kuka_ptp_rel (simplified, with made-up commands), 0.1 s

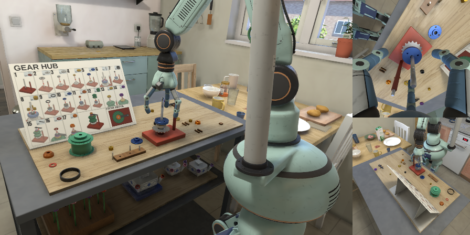R joints -20 9 129 -5 34 19, 322 120 137, 0 0 -100, 100 7 0, 101, tips 0 -62 147, 49 28 147, -49 28 147. Torso joints 264. Base. Camera -295 715 466, 62 -68 -39, -71 -70 8

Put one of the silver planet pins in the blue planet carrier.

PTP_REL {A1 -0.08, A2 -1.46, A3 -0.60, A4 0.20, A5 2.06, A6 -0.18}
GRIP(82.6)
SET_thumb({thumb_x 0.0, thumb_y 2.4, thumb_z 0.1})
SET_index({index_x -2.4, index_y -1.7, index_z -0.4})
SET_middle({middle_x 2.4, middle_y -1.7, middle_z -0.9})
